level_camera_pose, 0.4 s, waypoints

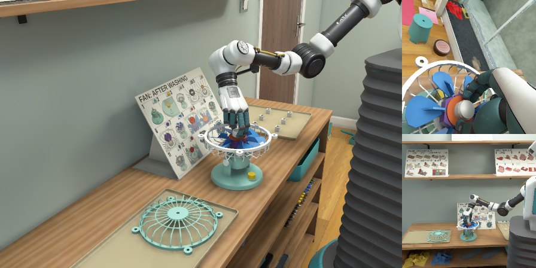R 103 460 1046, -2 100 0, 29 1 -96, 36, tips 15 21 124, 24 72 125, 6 72 125, -10 40 66, -21 39 59. Base. Camera 627, -1 41 91, 100 2 0
R526615512498600500529501404036t500500500i500500500m500500500r500500500l500500500 B500500500

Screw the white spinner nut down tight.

R526615511500600500567500426036l499500500
